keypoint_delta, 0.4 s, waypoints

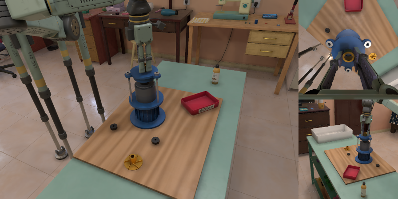R -41 316 654, 0 100 0, 36 0 -93, 29. Base. Camera 572, -4 58 81, 100 6 0

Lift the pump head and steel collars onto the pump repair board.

R550455469511499473490499526 B500500500
